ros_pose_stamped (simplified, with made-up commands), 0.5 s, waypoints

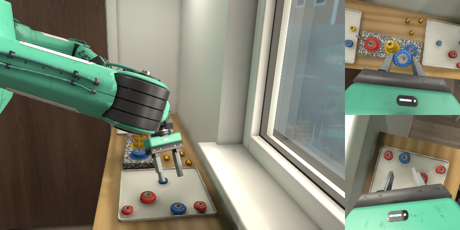R 567 -214 88, 10 -48 -87, -98 -21 0, 52. L 502 129 180, 49 -13 -86, -24 -97 1, 51. Base. Camera 304 -922 516, 33 89 -30, 94 -34 2
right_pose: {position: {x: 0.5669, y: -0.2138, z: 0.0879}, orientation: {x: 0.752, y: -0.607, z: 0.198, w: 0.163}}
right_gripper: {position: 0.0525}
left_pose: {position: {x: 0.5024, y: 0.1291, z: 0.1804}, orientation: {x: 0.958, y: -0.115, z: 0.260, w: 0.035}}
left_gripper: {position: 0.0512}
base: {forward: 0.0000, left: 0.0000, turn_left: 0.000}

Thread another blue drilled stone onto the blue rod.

right_pose: {position: {x: 0.5687, y: -0.2811, z: 0.0707}, orientation: {x: 0.719, y: -0.647, z: 0.186, w: 0.173}}
left_pose: {position: {x: 0.5027, y: 0.0732, z: 0.1795}, orientation: {x: 0.958, y: -0.119, z: 0.259, w: 0.036}}
left_gripper: {position: 0.0413}
base: {forward: 0.0000, left: 0.0001, turn_left: 0.000}
